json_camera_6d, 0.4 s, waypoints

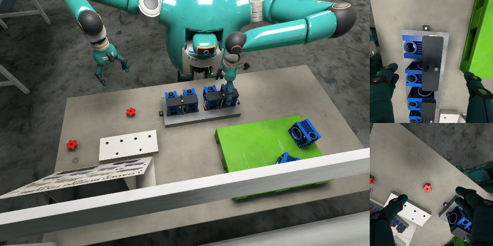R -301 -206 816, 1 50 86, 67 -64 37, 95, tips 0 -57 145, 12 56 147, -12 56 147. L 173 -151 840, 1 50 87, 18 85 -49, 126, tips 0 75 145, 12 -74 146, -12 -74 146. Base. Camera 822, -1 -50 -87
{"right": {"position": [-0.301, -0.206, 0.816], "rotation": [-0.740, -0.578, 0.345, 0.673, -0.643, 0.366], "gripper": 0.095, "thumb": [0.000, -0.057, 0.145], "index": [0.012, 0.056, 0.147], "middle": [-0.012, 0.056, 0.147]}, "left": {"position": [0.173, -0.151, 0.840], "rotation": [0.984, -0.158, 0.084, 0.179, 0.851, -0.494], "gripper": 0.126, "thumb": [0.000, 0.075, 0.145], "index": [0.012, -0.074, 0.146], "middle": [-0.012, -0.074, 0.146]}, "base": [0.000, 0.000, 0.000]}

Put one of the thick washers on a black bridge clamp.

{"right": {"position": [-0.302, -0.206, 0.816], "rotation": [-0.740, -0.578, 0.345, 0.673, -0.643, 0.365], "gripper": 0.096, "thumb": [0.000, -0.057, 0.145], "index": [0.012, 0.057, 0.147], "middle": [-0.012, 0.057, 0.147]}, "left": {"position": [0.172, -0.151, 0.840], "rotation": [0.984, -0.158, 0.084, 0.179, 0.851, -0.494], "gripper": 0.126, "thumb": [0.000, 0.075, 0.146], "index": [0.012, -0.074, 0.146], "middle": [-0.012, -0.073, 0.147]}, "base": [0.008, -0.029, -0.036]}
